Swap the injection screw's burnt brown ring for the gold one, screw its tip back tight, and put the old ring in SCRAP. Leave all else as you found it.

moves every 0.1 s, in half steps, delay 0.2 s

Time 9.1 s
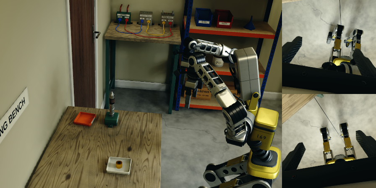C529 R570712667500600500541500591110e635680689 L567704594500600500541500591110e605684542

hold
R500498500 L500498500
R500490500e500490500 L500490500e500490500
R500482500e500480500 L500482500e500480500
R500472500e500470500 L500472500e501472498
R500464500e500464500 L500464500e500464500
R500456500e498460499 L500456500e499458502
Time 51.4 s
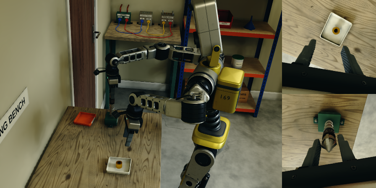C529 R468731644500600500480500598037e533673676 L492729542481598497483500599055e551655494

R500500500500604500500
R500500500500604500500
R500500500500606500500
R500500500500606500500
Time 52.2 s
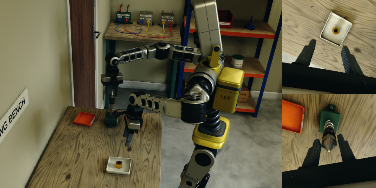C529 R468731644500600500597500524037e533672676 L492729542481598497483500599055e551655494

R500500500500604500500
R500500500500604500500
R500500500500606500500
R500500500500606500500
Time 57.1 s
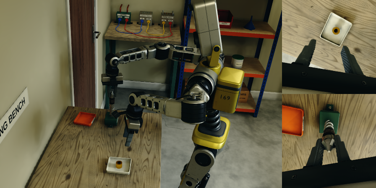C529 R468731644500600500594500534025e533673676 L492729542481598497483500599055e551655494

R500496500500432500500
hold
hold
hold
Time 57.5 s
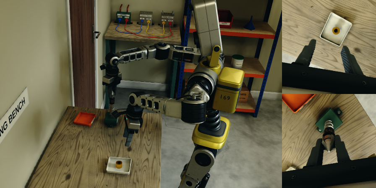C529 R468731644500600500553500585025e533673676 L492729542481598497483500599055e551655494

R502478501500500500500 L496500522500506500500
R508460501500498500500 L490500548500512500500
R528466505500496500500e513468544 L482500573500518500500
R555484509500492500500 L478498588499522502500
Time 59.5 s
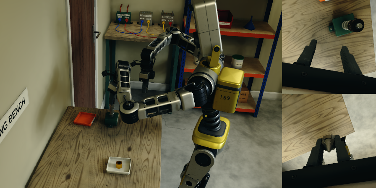C529 R514725652500600500530500596025e551663714 L472727627482598512555500583052e494695553

L489526549502512501500
L495540524502506501497
L497544507
L499538502
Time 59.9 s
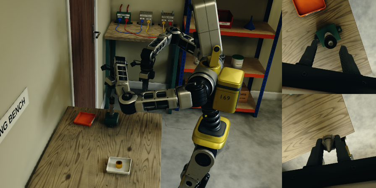C529 R514725652500600500530500596025e551663714 L468730643483598515567500575047e493694567

L500522500
hold
hold
L500500500500500500460
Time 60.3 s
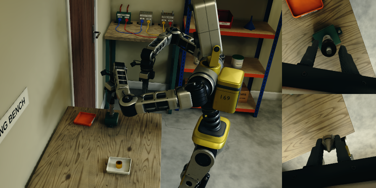C529 R514725652500600500530500596025e551663714 L468738645483597515567500574044e494697567

L500500500500500500460
L502500501500500500462
hold
L500500500
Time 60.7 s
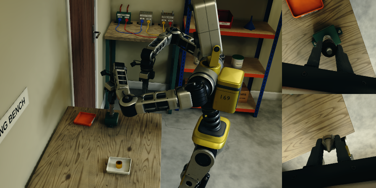C529 R514725652500600500530500596025e551663714 L468738644483597515567500574029e494697567

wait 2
L500478500
L500456500
L501444498
L500446494
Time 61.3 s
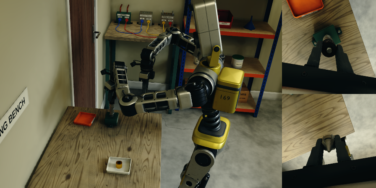C529 R514725652500600500530500596025e551663714 L468735644483597515567500574028e494696567

L496460477
L492482456
L486502432e504514441
L483520416e508518424
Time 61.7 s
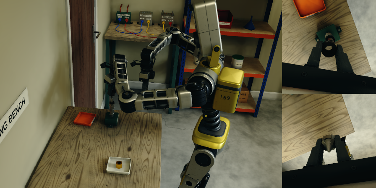C529 R514725652500600500530500596025e551663714 L467725641483597515567500574028e492691566

L485544417e514522420
L488566427e520528428
L489578435
L489582440
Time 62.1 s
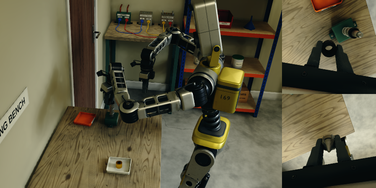C529 R514725652500600500530500596025e551663714 L464732624483597516567500574028e494695551

L488582442
L488580442500498500500
L490580442
L491578447
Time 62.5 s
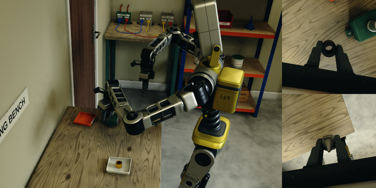C529 R514725652500600500530500596025e551663714 L462749611483597515567500574028e500701538

L492568465
L497554481
L500542494
L500532500500500500517
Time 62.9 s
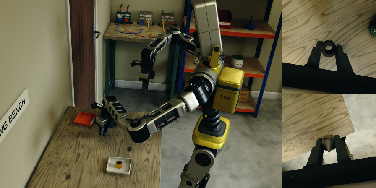C529 R514725652500600500530500596025e551663714 L460765602483597515567500574028e505705531

L501518503
hold
hold
hold
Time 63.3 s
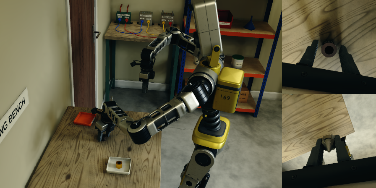C529 R514725652500600500530500596025e551663714 L460771602483597515567500574045e506707531

hold
L498478499
L499456497500500500503
L503448493
L509454482498498499500
L519470458495496496500
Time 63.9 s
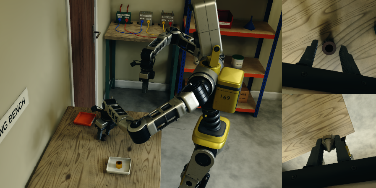C529 R514725652500600500530500596025e551663714 L460766601483597515567500574048e505706531

L527488436492494493500
L535498417493492491500
L540498408494490489500
L542498405492492488500
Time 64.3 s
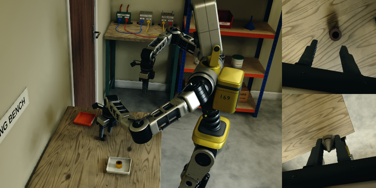C529 R514725652500600500530500596025e551663714 L464760593485598512565500576048e508701524

L544502405491492490504
L544502405493492491500
L543502407495494491505
L541502413495494491500
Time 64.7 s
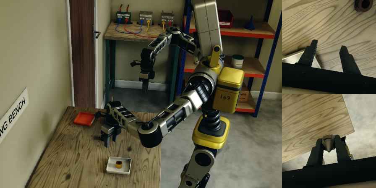C529 R514725652500600500530500596025e551663714 L473759573492600506560500580050e517694510

L537502422495494491500
L527502442496496494500
L517502462497498497500
L509502482499498497500
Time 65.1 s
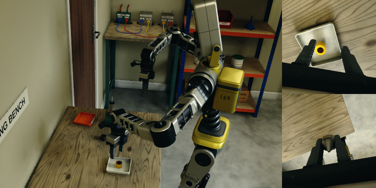C529 R514725652500600500530500596025e551663714 L482760554498600502556500583055e528685500

L502500494
hold
hold
L500522500500500500494
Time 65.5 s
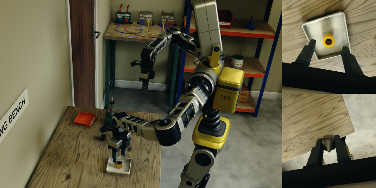C529 R514725652500600500530500596025e551663714 L485760549500600501554500584055e531682498

L500546500500500500489
L500550500
L500538500
L500520500
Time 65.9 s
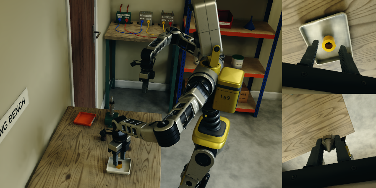C529 R514725652500600500530500596025e551663714 L485766549500600500554500584044e530684499

L500506500
hold
L500500500500500500460
L500500500500500500460
L500500500500500500460
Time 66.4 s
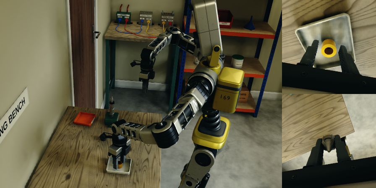C529 R514725652500600500530500596025e551663714 L485770549500600501554500584044e529686500

L500500500500500500490
L500500500500500500490
L500500500500500500490
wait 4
L500476500
L498450506
L493436528
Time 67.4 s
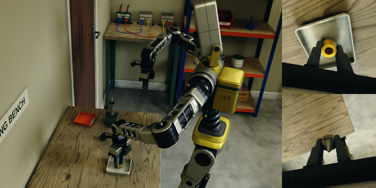C529 R514725652500600500530500596025e551663714 L485770549500600501554500584029e529686500

L493438551
R500500500 L490446575
L486452591
L483456599
